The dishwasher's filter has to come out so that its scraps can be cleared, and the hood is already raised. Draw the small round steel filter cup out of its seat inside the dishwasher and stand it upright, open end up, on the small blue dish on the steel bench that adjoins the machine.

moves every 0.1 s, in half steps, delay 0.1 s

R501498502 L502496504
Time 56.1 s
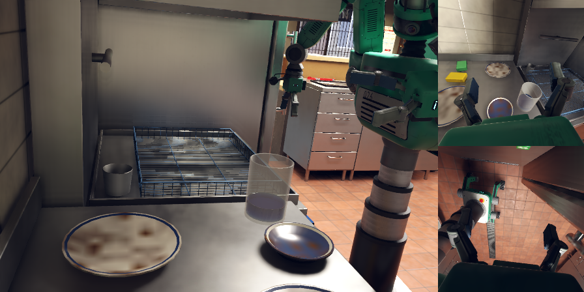C518 R572573601500600500488500599116e619449587 L561525409401514504499465594116e609458468

B502504499
B507515497
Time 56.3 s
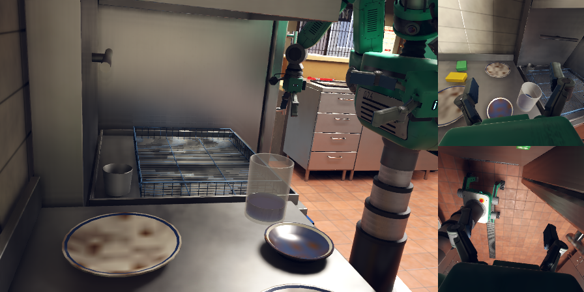C518 R572573600500600500488500599116e619449587 L561525410401514504499465594116e609458468

R502498499 L501498497 B514529495
B520541493
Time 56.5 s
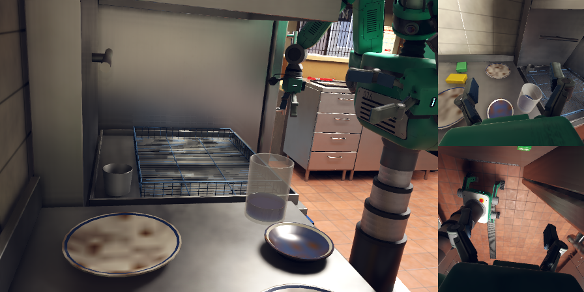C518 R571573599500600499488501599116e618449584 L559523409401514504499466594116e608458466

B524548492
B524549492
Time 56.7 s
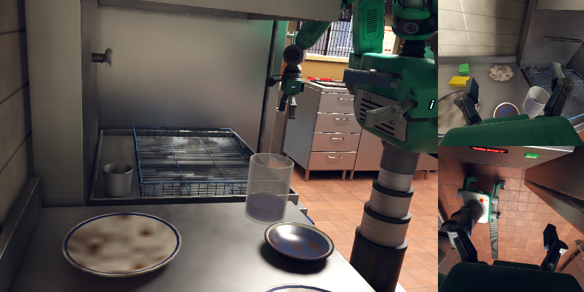C518 R568574589500600499489501599116e616449575 L554524399401514505500465594116e604458456

B522545493
B519536494
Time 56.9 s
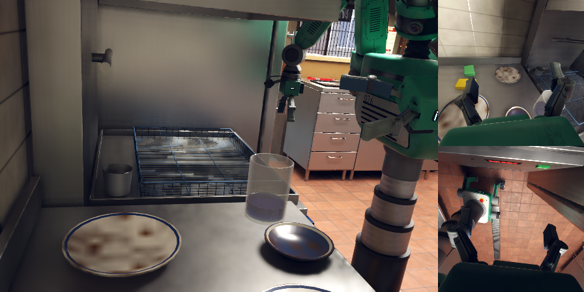C518 R564573576500600501490499600116e612449563 L548525385401514507501464593116e599458444

B513522496
B505508498
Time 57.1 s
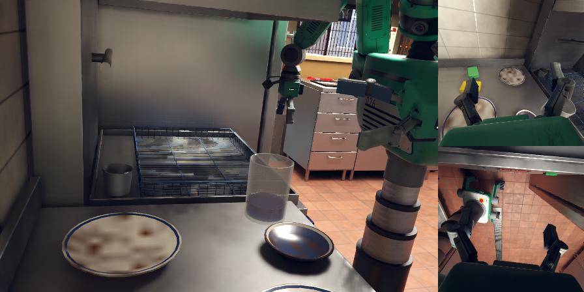C518 R562572568500600501491499600116e609449556 L544526377401514508502464593116e595458437

hold
hold
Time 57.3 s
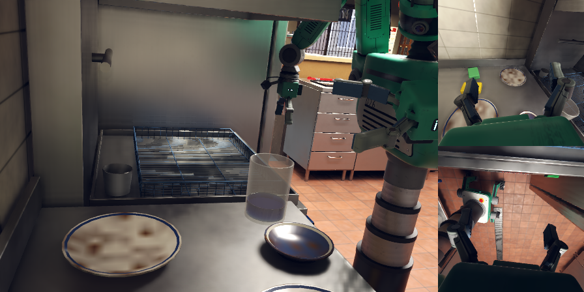C518 R561573568500600501492499600116e607449555 L543525377401514508503464593116e594458437

hold
hold
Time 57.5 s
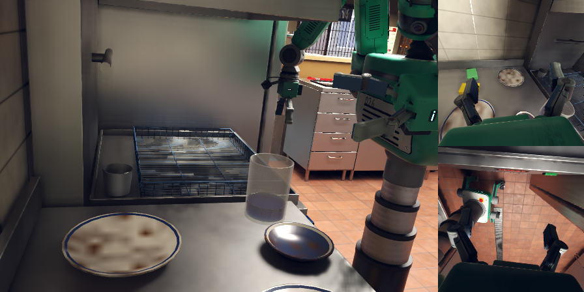C518 R562573571500600499492501600116e607449556 L544524381401513508503465594116e595457439

hold
hold
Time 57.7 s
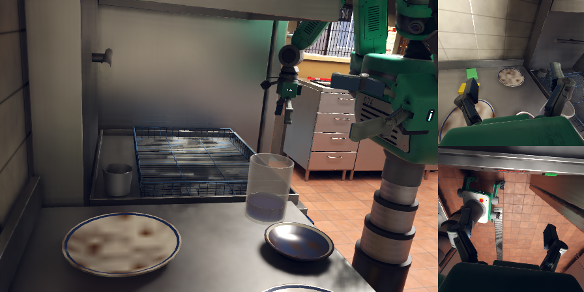C518 R562573571500600500492500600116e607449555 L543524380401514508502465594116e594458437

hold
hold
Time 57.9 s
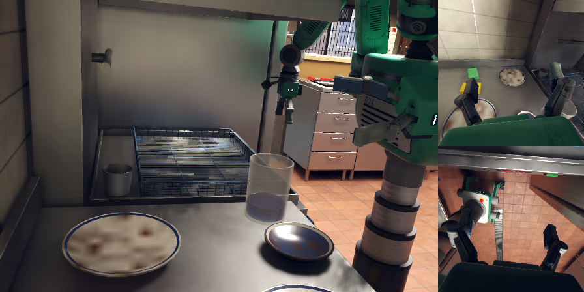C518 R562573569500600500491500600116e608449554 L544525378401514508502465594116e594458435

hold
L487506521 B500500500
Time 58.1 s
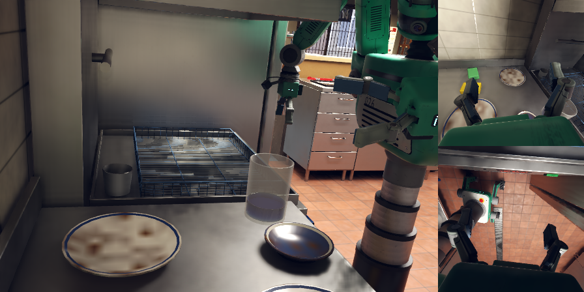C518 R562573569500600500492500600116e608449553 L544525378401514508502465594116e594458435

L470518537
L453528553502498499500
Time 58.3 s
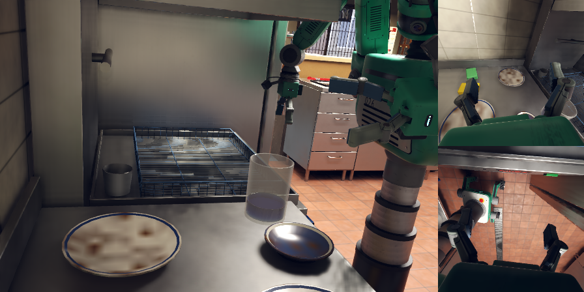C518 R562573569500600500492500600116e608449554 L541526381401514508503465594116e593458436

L441534566e485514541
L437534577503500501500e509498520
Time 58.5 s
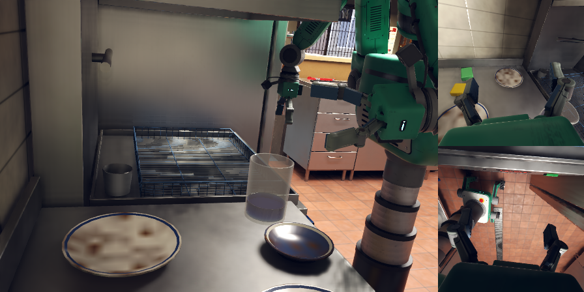C518 R562573569500600500492500600116e608449554 L535530387401514507502464593116e590460441

L438532579502500499500e522486500
L437532577503498492500e526482495
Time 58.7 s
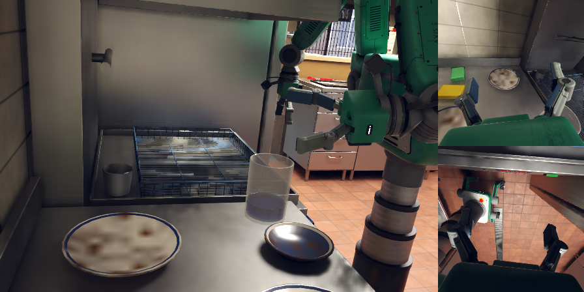C518 R562573569500600500492500600116e608449554 L528534395401514507502463593116e591460443

L435532577503498486500e518488507
L433534578502498480500e517492510
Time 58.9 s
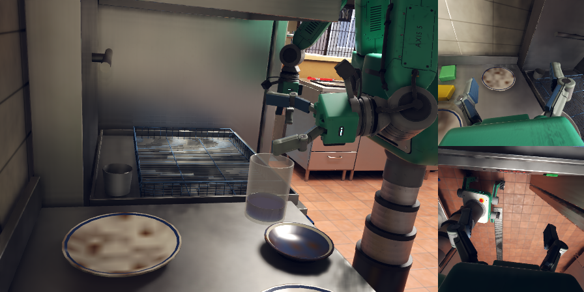C518 R562573569500600500492500600116e608449554 L521538403402517506499462592116e594458443

L433532578500500474500e516490502
L433532578496502469500e511494500
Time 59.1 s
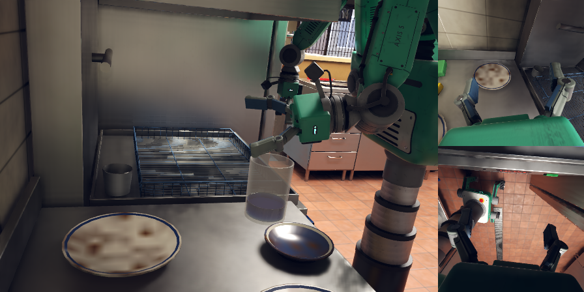C518 R562573569500600500492500600116e608449554 L513542412403525506496462592116e595458444

L434532576493502468500e501502508
L434534576490504465500e488514529
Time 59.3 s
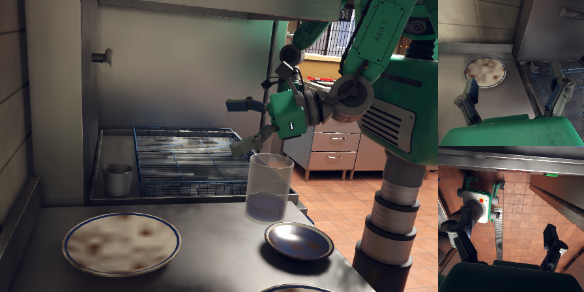C518 R562573569500600500492500600116e608449554 L506546420407536506492464593116e596457445

L435536573488506466500
L435536571486510467500
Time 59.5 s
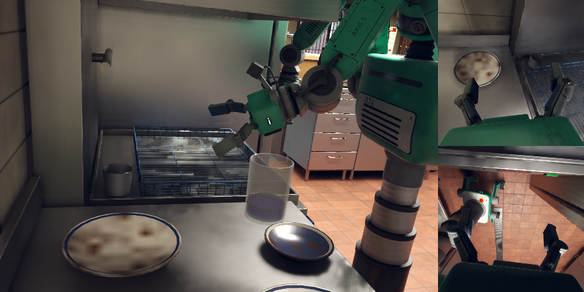C518 R562573569500600500492500600116e608449553 L498551428412548506489469595116e595458448

L433538572485516469500
L432538570485522474500
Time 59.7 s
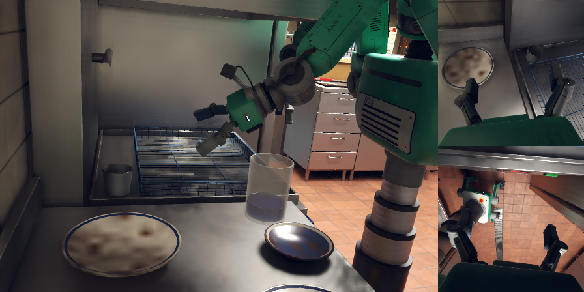C518 R562573570500600500492500600116e608449554 L491555437419559507490476596116e592461449

L433540567484524478500
L431540564485526485500
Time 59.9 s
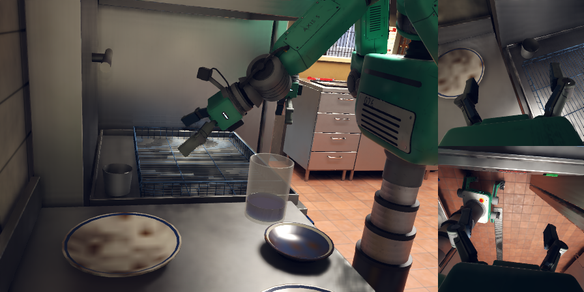C518 R562573570500600500492500600116e608449554 L483560445426567510497482598116e586464444

L429542563486528493500
L427544559487526499500
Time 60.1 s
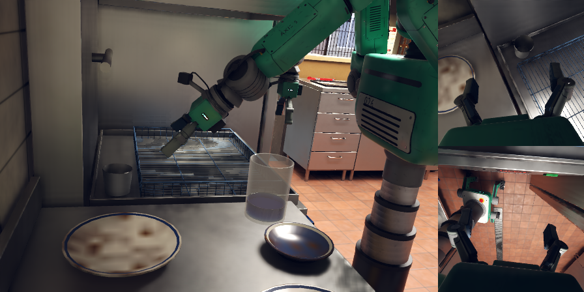C518 R562573569500600500492500600116e608449554 L475565452431571513506488599116e579469437

L428548556488524503500
L430552549491520504500
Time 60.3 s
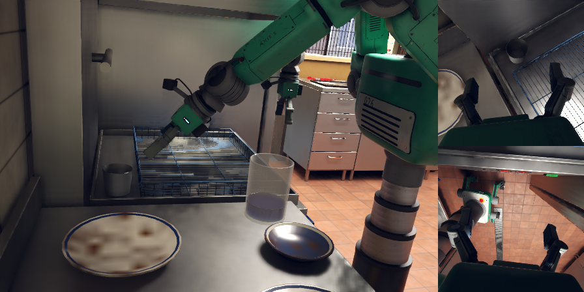C518 R562573569500600500492500600116e608449554 L467571459432572515515493599116e571477433

L433552541493514505500
L444546528493510505500
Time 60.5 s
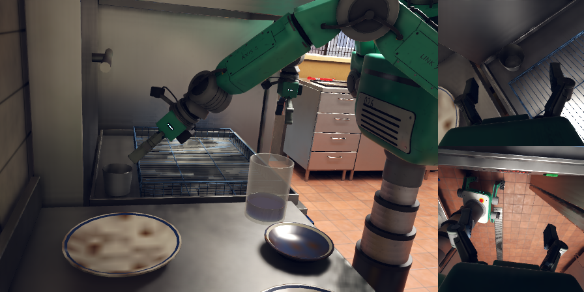C518 R562573569500600500492500600116e608449554 L459577464433572517521496598116e564487431

L463534516493508505500
L483516505
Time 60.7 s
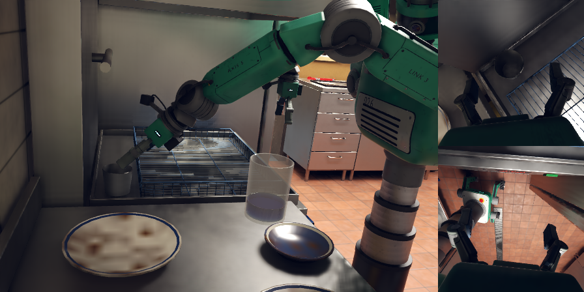C518 R562573569500600500491500600116e608449554 L454582467433572518524499597116e559497430

L496502502
hold
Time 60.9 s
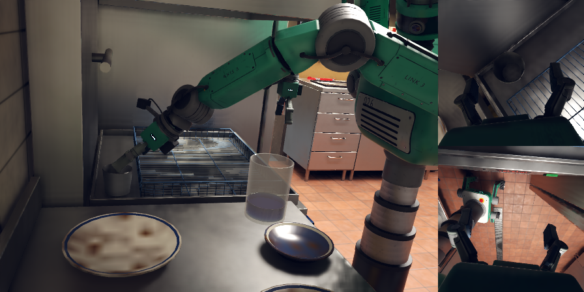C518 R562573569500600500491500600116e608449554 L452583467432571518526500597116e558501431

hold
hold
hold
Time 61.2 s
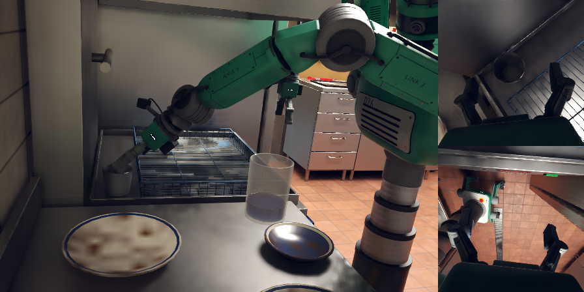C518 R562573569500600500492500600116e608449554 L452583467432571518526500597116e557501431

L504496498
L506494500
hold
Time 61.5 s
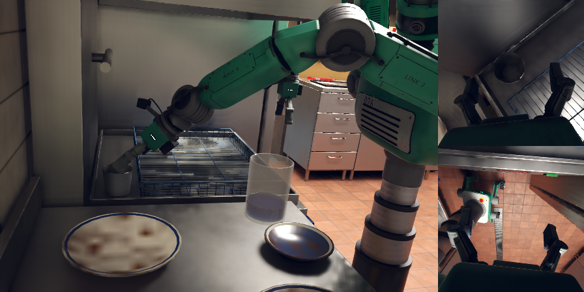C518 R562573569500600500492500600116e608449554 L452583467432571518526500597116e558501431

hold
hold
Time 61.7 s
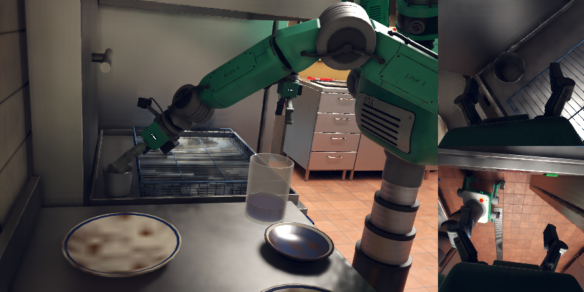C518 R562573569500600500492500600116e608449554 L452583467432571518526500597116e558500431

L492514497498494496500
L483528496498490494500
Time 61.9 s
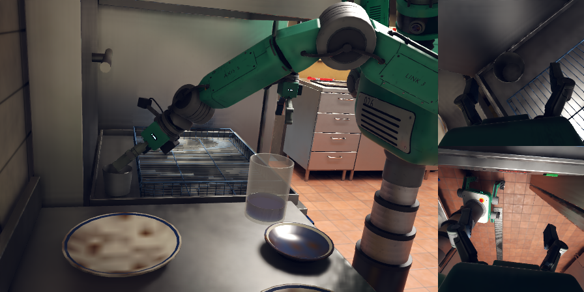C518 R562573569500600500492500600116e608449554 L452583467432571518526500597116e558500431

L474538500500488494500
L470538502500490496500
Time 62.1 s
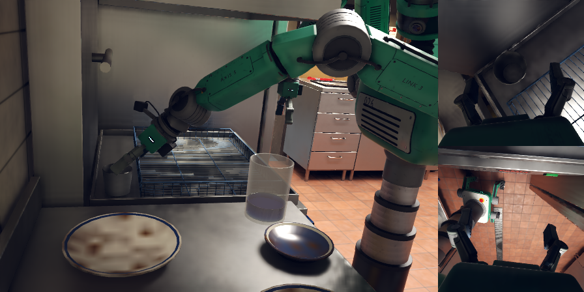C518 R562573569500600500492500600116e608449554 L450586467433573515522500598116e556505432

L477532501499494498500
L483520501
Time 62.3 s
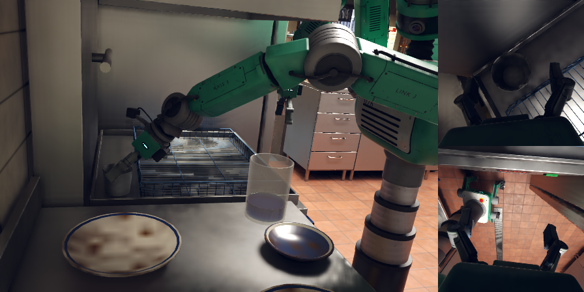C518 R562573569500600500492500600116e608449554 L447591467434574512518500598116e554512433

hold
L502500499
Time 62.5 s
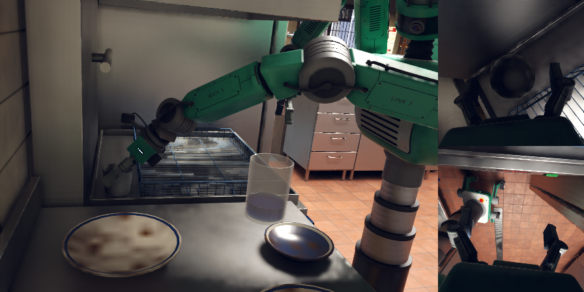C518 R562573569500600500492500600116e608449554 L444594467434575511517500599116e553517434

hold
hold
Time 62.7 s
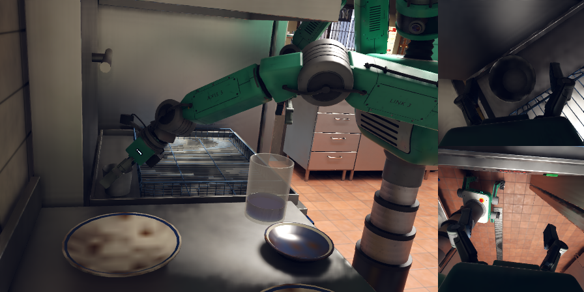C518 R562573569500600500492500600116e608449554 L444594467434574511517500599116e553518434

L503496501500500500460
L503496501500500500460
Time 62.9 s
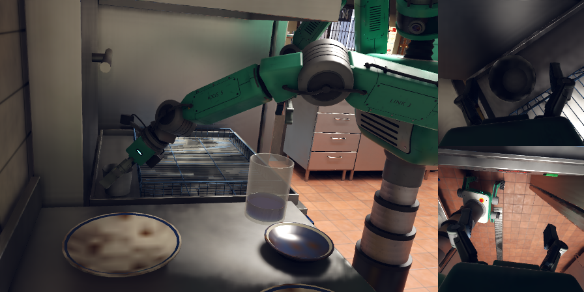C518 R562573569500600500492500600116e608449554 L444594467434574511517500599116e553518434

L504496498500500500460
L504496498
hold
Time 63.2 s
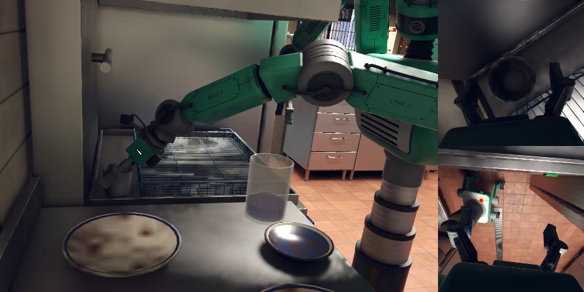C518 R562573569500600500492500600116e608449554 L444594467434575511517500599116e553518434

hold
hold
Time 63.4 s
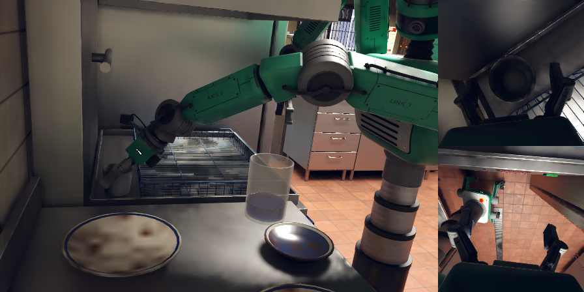C518 R562573569500600500492500600116e608449554 L444594467434575511517500599115e553518434

L504496500500500500460
L504496498500500500460
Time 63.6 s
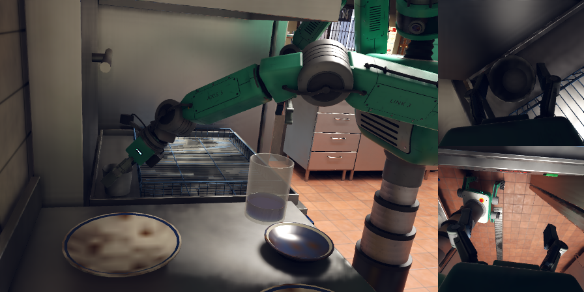C518 R562573569500600500492500600116e608449554 L444594467434575511517500599072e553518434

L502496499500500500460
L502496499500500500490
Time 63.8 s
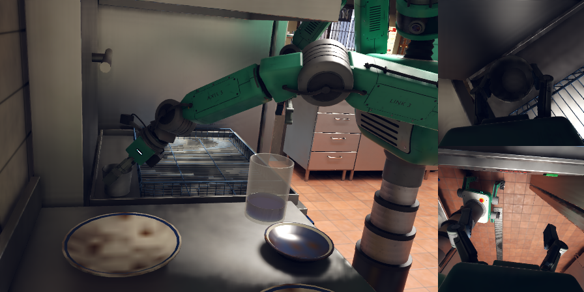C518 R562573569500600500492500600116e608449554 L444594467434575511517500599064e553518434

L504496500500500500490
L504494500501500502490
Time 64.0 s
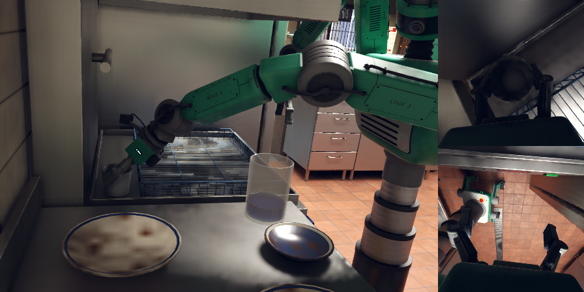C518 R562573569500600500492500600116e608449554 L444594467435575511517500599063e552518434

L504480500
L504462498500500500500
